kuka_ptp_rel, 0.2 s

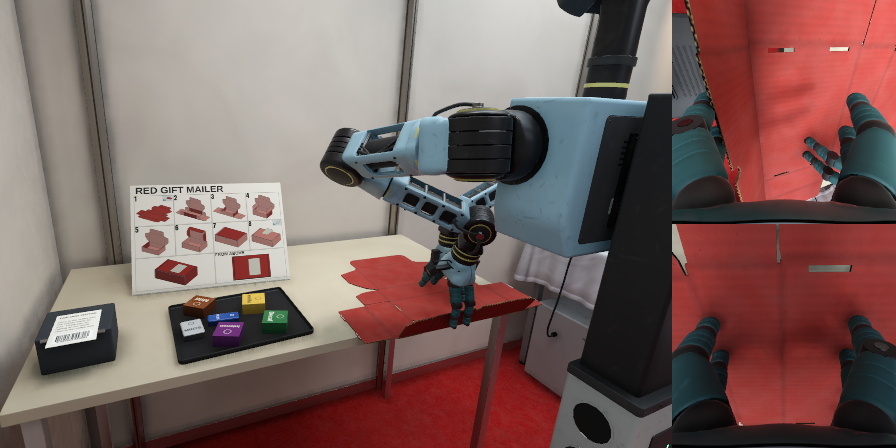R joints 79 18 -117 91 -102 61 79, 410 -45 794, 0 0 -100, -100 1 0, 112, tips 19 -66 131, 19 67 131, -19 66 131, -19 -67 131. L joints 83 22 -127 135 -142 80 126, 274 72 846, 33 0 -94, 94 -1 33, 112, tips 18 65 131, 19 -68 130, -19 -68 130, -19 66 131. Torso joints 741. Base. Camera -376 666 1273, 87 -40 -28, -41 -91 4

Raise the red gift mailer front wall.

R: PTP_REL {A1 -0.12, A2 -0.07, A3 -0.06, A4 -0.13, A5 -0.09, A6 -0.10, A7 0.01}
R: GRIP(101.8)
R: SET_index({index_x 0.0, index_y -1.2, index_z 0.3})
L: PTP_REL {A1 2.13, A2 1.71, A3 1.27, A4 -2.52, A5 3.02, A6 -2.94, A7 -4.40}
L: SET_index({index_x 0.0, index_y 1.5, index_z 0.5})
L: SET_middle({middle_x 0.0, middle_y 1.5, middle_z 0.0})
SET_torso({t1 1.2})
